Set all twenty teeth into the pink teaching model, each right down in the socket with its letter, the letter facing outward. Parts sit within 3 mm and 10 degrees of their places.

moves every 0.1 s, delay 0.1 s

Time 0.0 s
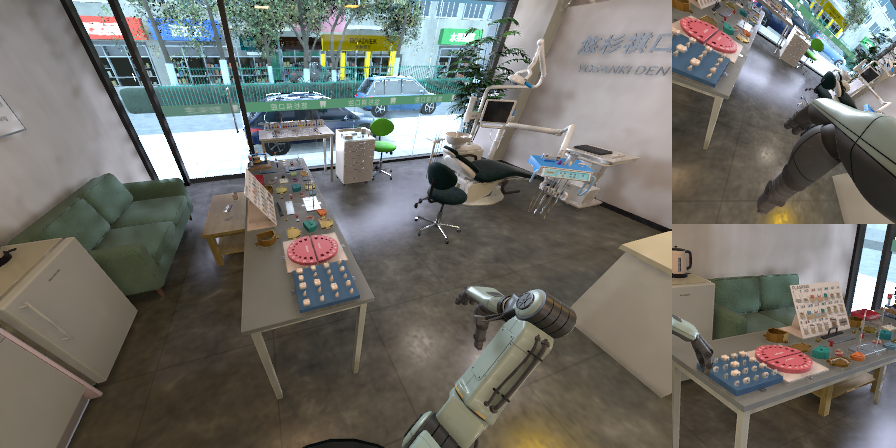C535 R601654349500600500509500600115t519487648i527625649m505626650r484626645e550650278 E505536

hold
Rm500498500
Ri497500500m500477498r500488501
Ri495500500m501448482r500451492
Ri493500499m502436455r502430465
Rm502453450r503440438
Rm502480464r504472445
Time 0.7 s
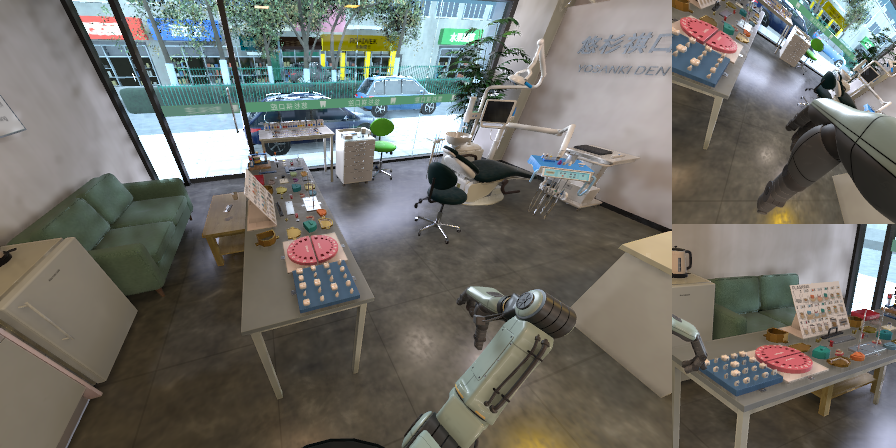C535 R601654349500600500509500600092t519487648i522623649m506573630r483576636e550650278 E505536

Rm501495486
Rm500498492r500500491
Ri500501500m500500494
R494502502500502500500t500503501i500497500
R485504506500504500500t500507501i500494500
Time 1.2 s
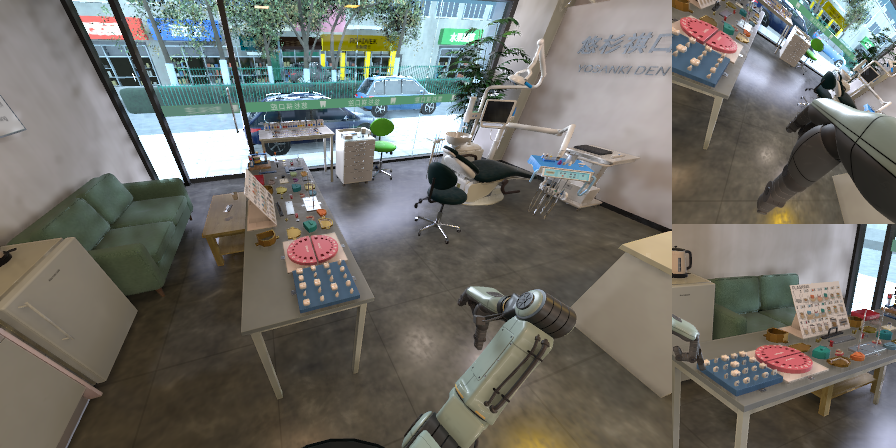C535 R601654349500600500509500600080t520487647i520621650m508552591r487548580e550650278 E505536

R476507511500506500500t500510501i500491500
R470509514500508500500t500511500i500490500
R464512516500509500500t500510500i500490500
R460513518500511500500t500510500i500489500
R457514519500512500500t500511500i500489500
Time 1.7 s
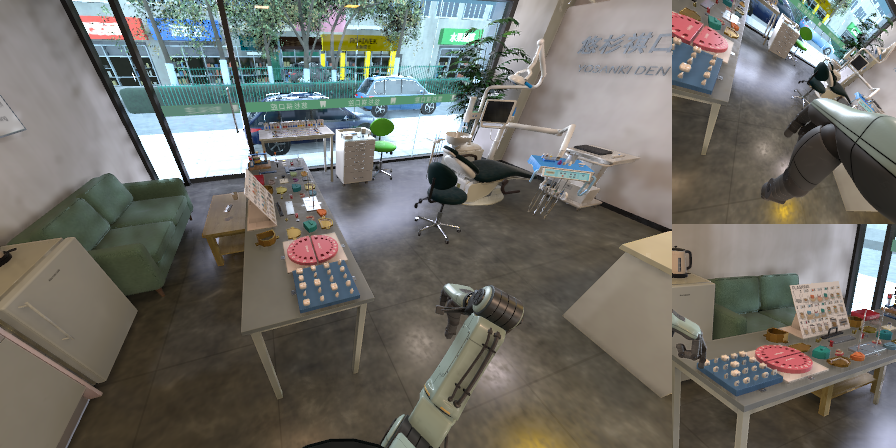C535 R585659356500600500524500597058t520502649i520606650m508553590r487548580e539656278 E505536

R454515520500512500500t500511500i500489500
R453516521500513500500t500511500i500489500
R453516521500513500500t500510500i500495500
R453516521500512500500t500499500i500499500
R453515521501512500500t500507499i500491499m500500499r500500498
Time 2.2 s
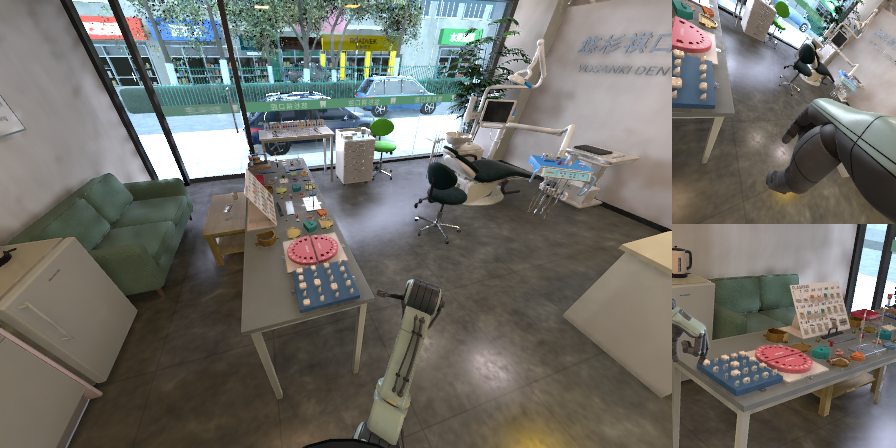C535 R560668368500600500547500588035t520518649i520591650m508553589r487548580e521661277 E505536

R453516520501513500500t499500500i500498500m500499500r500500499
R453516521500513500500t500504500
R453517521500512500500t500504500i500498500
R454517521500512500500t501514498i501487498m500500497r500501497
R454516521500513500500t500502500i499501500m500501500r500500501
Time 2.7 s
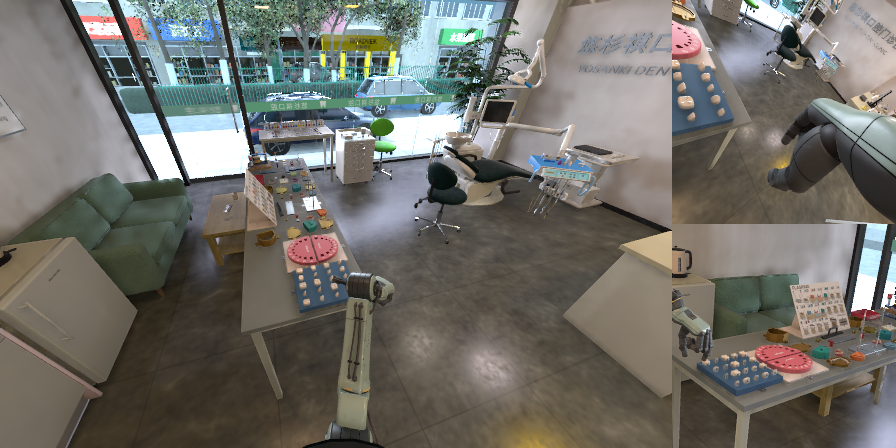C535 R536676378500600500565500576030t519521649i520589650m508552589r487548579e509662279 E505536

R453516521500513500500
R453517520500512501500i499508501
R454517521501512501500m500500501
R455517521501513500500
R455518520500512500500
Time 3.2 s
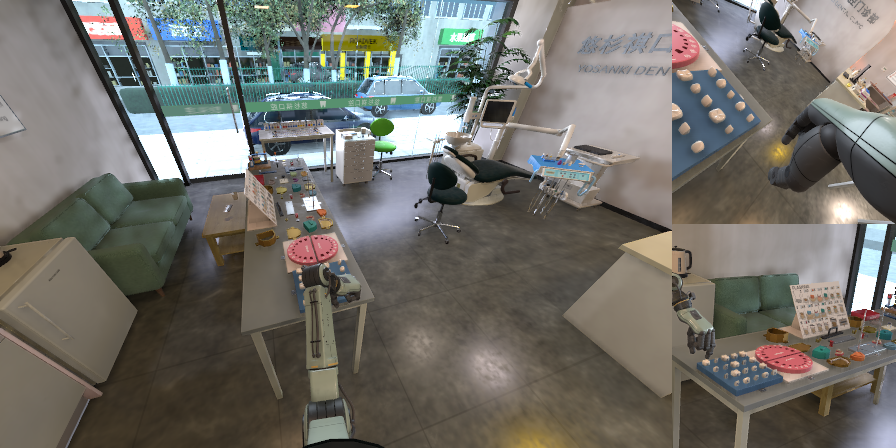C535 R508687391500600500583500555028t519523649i520589650m508553589r487548580e498658289 E505536

R456517519500511501500
R459516518501511501500
R464515516501510500500
R468515515500509500500
R471514513500508501500
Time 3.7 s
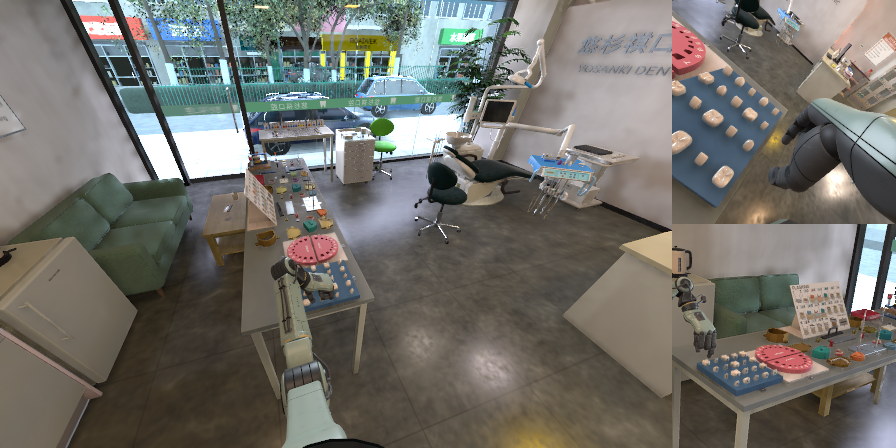C535 R485696401501600500593499536028t519523649i520589650m508553590r487548580e485647303 E505536

R475513511500507501500
R480512509500505501500
R483511507500504500500
R489511505500503500500
R494510503
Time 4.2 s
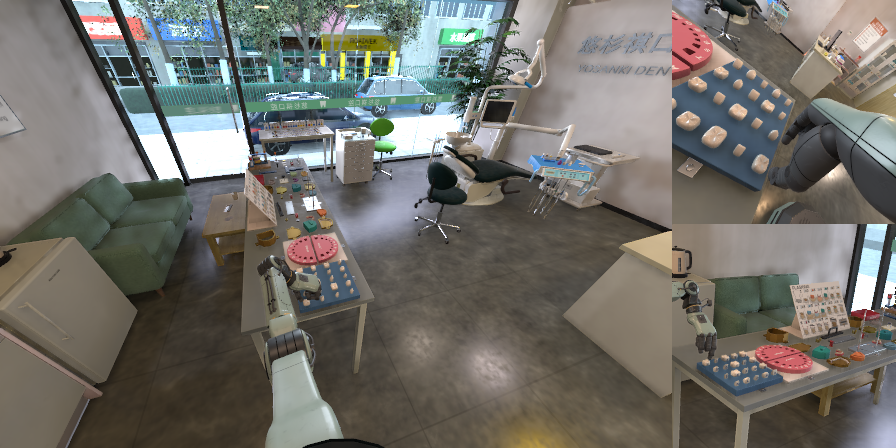C535 R474703406501600499597500526028t519523649i520589650m508553590r487548580e476634315 E505536

R498507501
hold
hold
hold
Rt500501500i500499500
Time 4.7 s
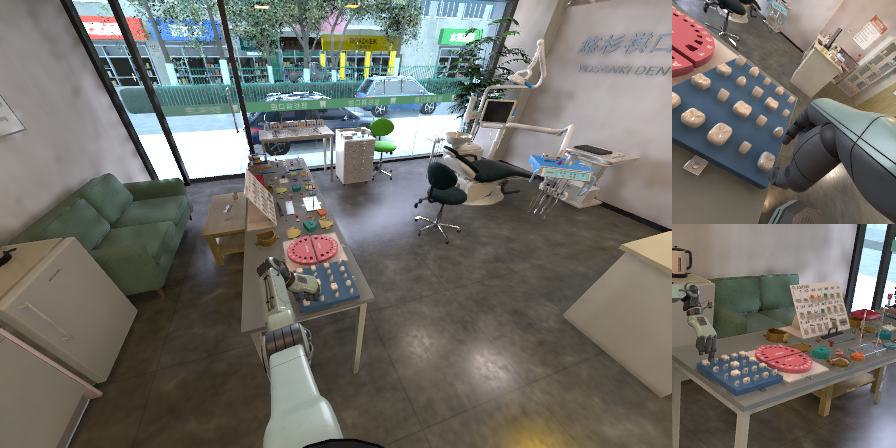C535 R472706407500600500597500525028t519523649i520589650m508553590r487548580e474631317 E505536

R499503500t500505500i500496500
R499505501t500504500
R498505501t501513498i501487498m500500497r500500497
R498505501t500501500i500498500m500499500r500500499
R498506501t500505499i500494499m500500499
R499506501t499496501i499504501m500500502r500500502
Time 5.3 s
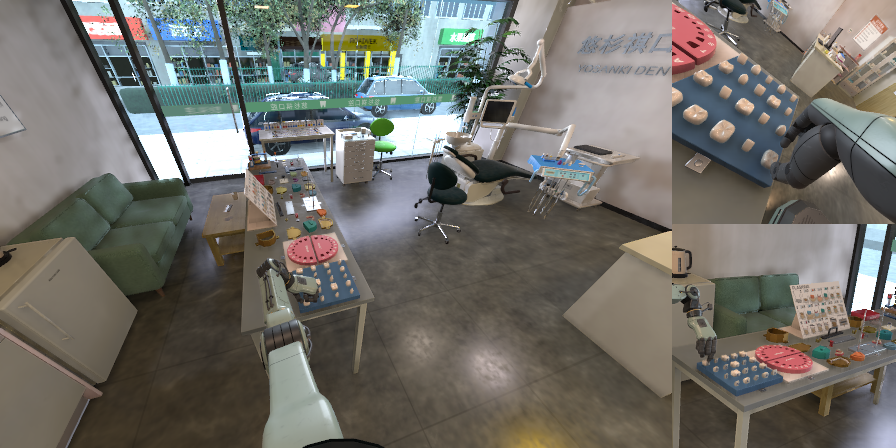C535 R472708407500600499597500525016t520532648i520581649m508552588r487548579e474629318 E505536

R499506501t500498501r500500501
R499505502
R499505501
R499506501
R498506502
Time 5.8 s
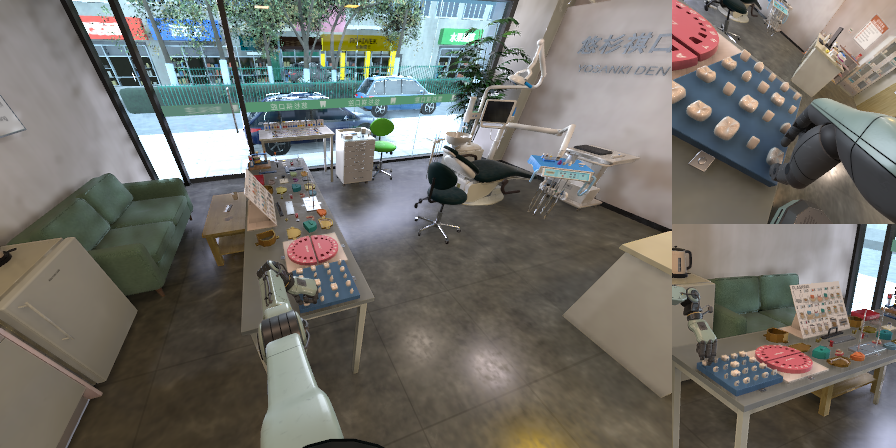C535 R471711408500600499597500525020t519529649i520584650m508552590r487548580e472625321 E505536

R498505501
R499503500e496486508
R500502500e497486508
R500502499e498490505
hold
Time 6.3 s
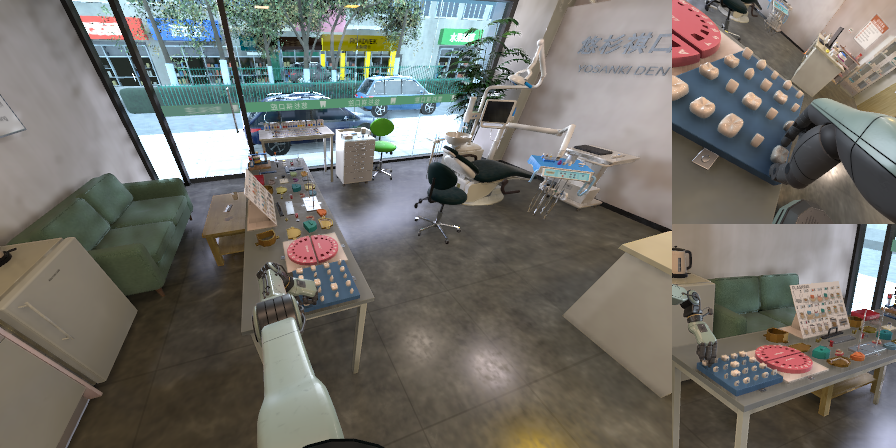C535 R470713409500600500597500525020t519529649i520584650m508552590r487548580e470615327 E505536

hold
hold
Re499492504
Rt500499499
Re498488507
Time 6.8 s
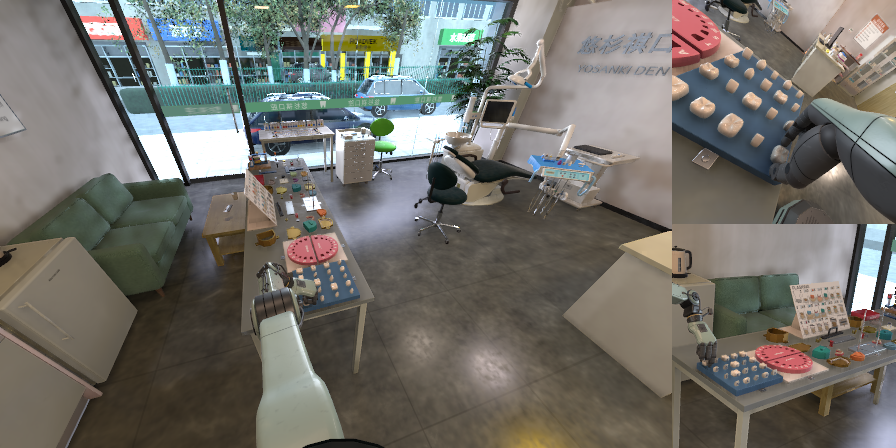C535 R470713409500600500597500525020t520529649i520584650m508552590r487548580e469613328 E505536

hold
R500502500e499496503
Rt500500501e499500502
R500502500
Ri500499499
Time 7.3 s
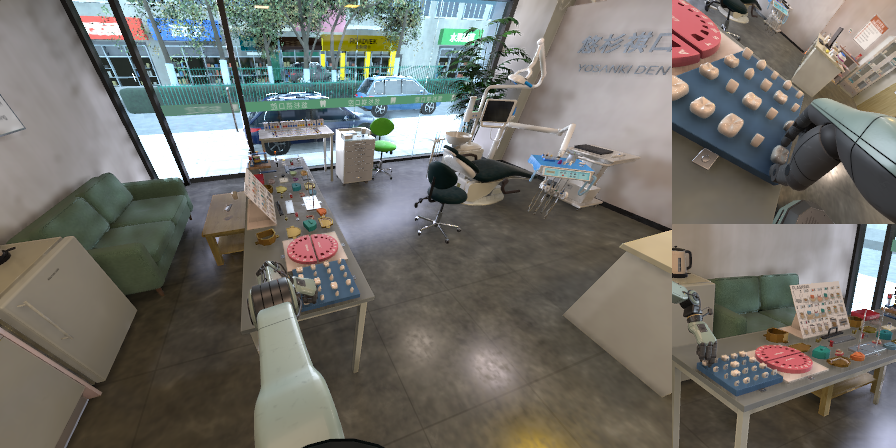C535 R470711409501600500597499525021t519528648i520584650m508552590r487548580e468607331 E505536

hold
hold
hold
R501505500i500501501
R501507500t501500500
R501507498500501499500
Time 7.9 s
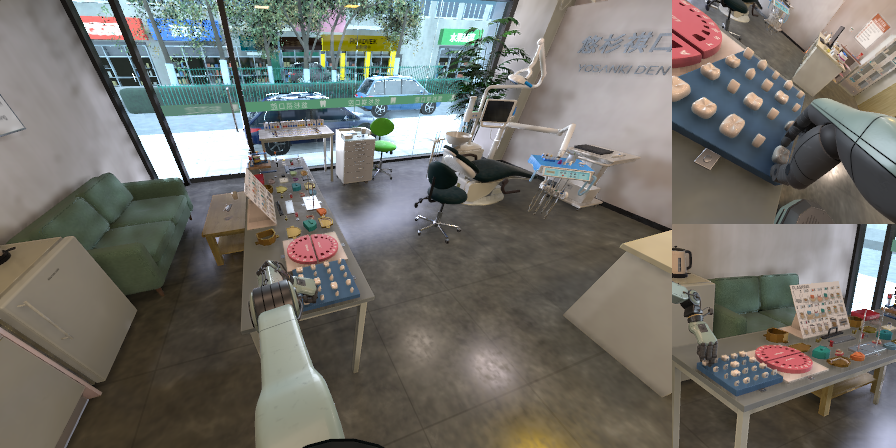C535 R470712409500600500597500525020t518529649i520583649m508552590r487548580e469608330 E505536

Re502510495
Rt503500500
Ri499502500
Rt503502500i500499500
Rt502505500i500496500
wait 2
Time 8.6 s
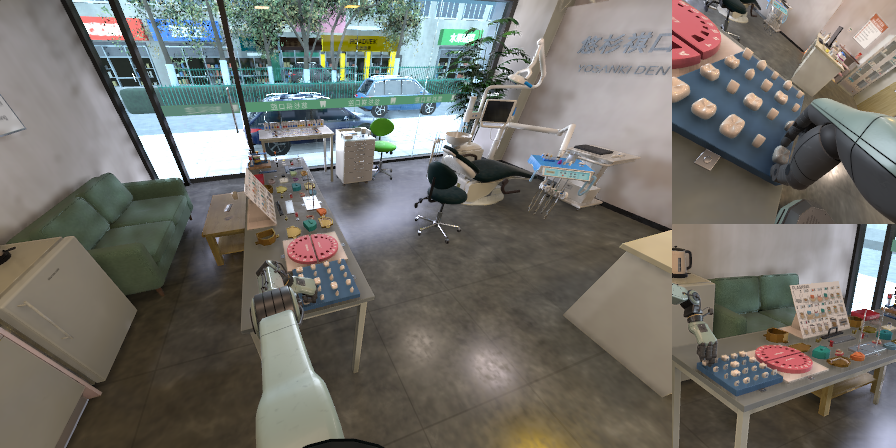C535 R470711410500600500597500524019t518529648i520583650m508552590r487548580e469612329 E505536

Rt501505500i501495500
Ri501495500
Rt501505500i501494500
Rt501502500i501493500
Rt501501500i501492500
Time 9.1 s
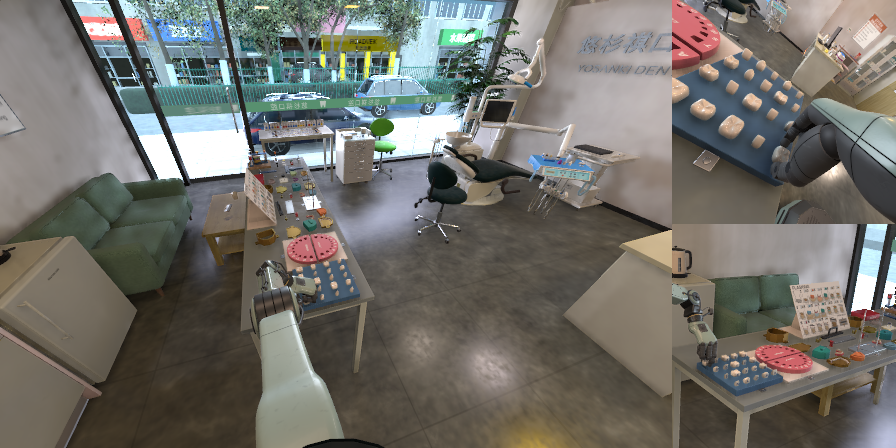C535 R470711410501600501597499524015t519532649i520581651m508552590r487548580e469612329 E505536

Ri501491499
Ri501490499
Ri501489499
Rt501505499i501493498
Rt501512497i502488496m500500497r500500498
